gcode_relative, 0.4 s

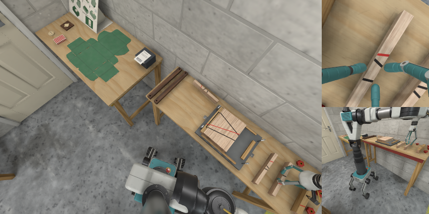R 271 -643 868, 0 0 -100, 38 92 0, 35, tips 0 -24 200, 20 12 200, -21 12 200. Base. Head 20 69. Camera 104 7 1785, 34 13 -93, 34 -94 -1

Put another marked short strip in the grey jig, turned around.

G91 G1 X0.1 Y-0.3 Z-3.0 A0.0 B0.0 C0.0 S35.3
